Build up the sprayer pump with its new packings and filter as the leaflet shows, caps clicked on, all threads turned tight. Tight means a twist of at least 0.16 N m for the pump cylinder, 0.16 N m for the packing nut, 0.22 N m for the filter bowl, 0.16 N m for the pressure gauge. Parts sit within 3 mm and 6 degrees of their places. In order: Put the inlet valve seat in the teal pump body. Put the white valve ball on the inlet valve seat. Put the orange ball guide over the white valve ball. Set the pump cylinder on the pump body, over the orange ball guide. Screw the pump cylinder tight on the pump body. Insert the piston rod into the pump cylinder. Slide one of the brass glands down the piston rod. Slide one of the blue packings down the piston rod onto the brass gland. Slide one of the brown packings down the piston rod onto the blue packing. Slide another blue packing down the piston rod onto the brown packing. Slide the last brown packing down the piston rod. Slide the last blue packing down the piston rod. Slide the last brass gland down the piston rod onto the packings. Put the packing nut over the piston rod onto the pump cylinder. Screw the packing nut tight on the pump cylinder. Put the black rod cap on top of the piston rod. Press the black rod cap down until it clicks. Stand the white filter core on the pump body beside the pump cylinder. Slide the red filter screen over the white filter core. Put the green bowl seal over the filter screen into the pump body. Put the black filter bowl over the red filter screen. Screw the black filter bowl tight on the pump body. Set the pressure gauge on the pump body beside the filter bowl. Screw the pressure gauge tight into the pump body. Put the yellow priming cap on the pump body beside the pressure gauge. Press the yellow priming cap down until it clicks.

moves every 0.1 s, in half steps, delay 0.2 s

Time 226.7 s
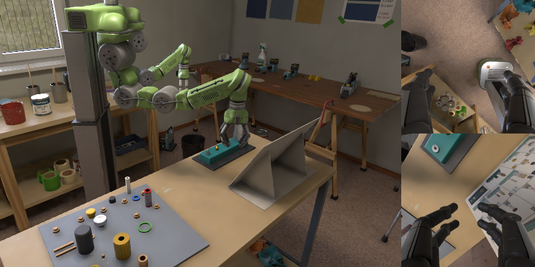C526 R534632506500600501600500496036t519474647i518526646m482526646r482474646e465596530 L476642700500600500504500400126t518574647i518426647m482426647r482574647e421607654

R416514406498488500500
R407514416498488502500
R400514425498488502500
R393516435498488502500
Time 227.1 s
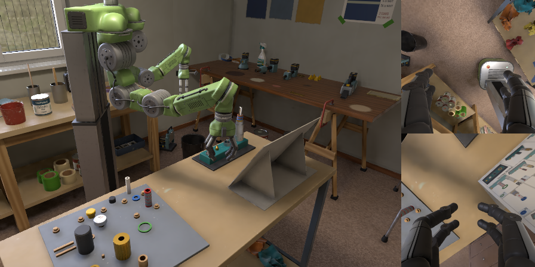C526 R518635484500600501600499505036t519474647i518526646m482526646r482474646e456598523 L476642700500600500504500400126t518574647i518426647m482426647r482574647e421607654

R388520444500488502500
R385522458500488502500
R380522470500488502500
R377524483500486500500e433510532
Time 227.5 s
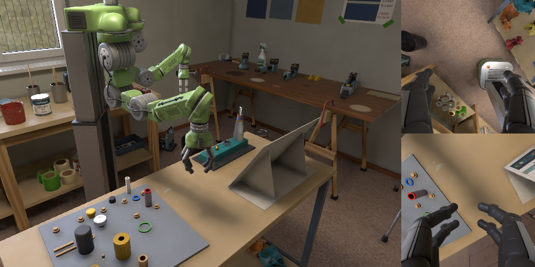C526 R497639470500600500599500514036t519474647i518526646m482526646r482474646e444601520 L476642700500600500504500400126t518574647i518426647m482426647r482574647e421607654

R378528496500486500500e436518539
R379532512500486502500e442526549
R382536522500486502500e445536556 Le500500500
R387540535500486502500
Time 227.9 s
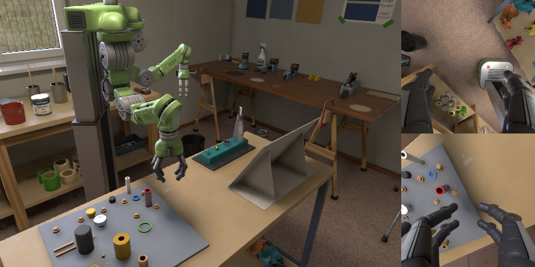C526 R471644465501600500597499523036t519474647i518526646m482526646r482474646e430604526 L476642700500600500504500400126t518574647i518426647m482426647r482574647e421607654

R394548541500488502500
R418558539500490502500
R447568530
R475562516
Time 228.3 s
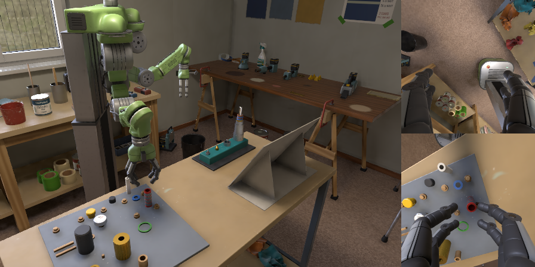C526 R450651470501600500595499532036t519474647i518526646m482526646r482474646e419611540 L476642700500600500504500400126t518574647i518426647m482426647r482574647e421607654

R492548505
R500526500
R500508500e500496502
hold
